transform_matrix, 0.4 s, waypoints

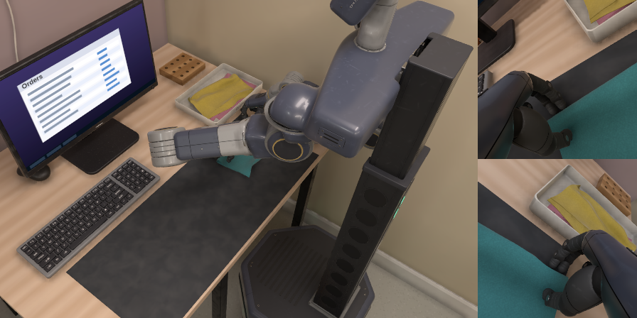R 400 -150 739, -1 5 -100, 100 8 0, 30, tips 15 24 124, 24 69 125, 6 70 125, -10 40 66, -22 39 59. L 385 48 739, 0 -5 -100, -100 -8 0, 29, tips 15 -25 125, 24 -68 126, 6 -69 125, -10 -40 66, -21 -39 60. Base. Camera -209 850 1843, 37 -56 -74, -81 -59 4
right matrix: -0.078 0.997 -0.007 0.400 0.996 0.078 0.052 -0.150 0.052 -0.003 -0.999 0.739; gripper: 0.030; thumb: 0.015 0.024 0.124; index: 0.024 0.069 0.125; middle: 0.006 0.070 0.125; ring: -0.010 0.040 0.066; little: -0.022 0.039 0.059
left matrix: 0.081 -0.997 -0.001 0.385 -0.995 -0.081 -0.050 0.048 0.050 0.005 -0.999 0.739; gripper: 0.029; thumb: 0.015 -0.025 0.125; index: 0.024 -0.068 0.126; middle: 0.006 -0.069 0.125; ring: -0.010 -0.040 0.066; little: -0.021 -0.039 0.060
base: 0.000 0.000 0.000

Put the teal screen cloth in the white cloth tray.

right gripper: 0.019; thumb: 0.015 0.030 0.124; index: 0.024 0.062 0.125; middle: 0.006 0.064 0.125; little: -0.021 0.039 0.059
left gripper: 0.015; thumb: 0.015 -0.032 0.125; index: 0.024 -0.059 0.126; middle: 0.006 -0.061 0.125
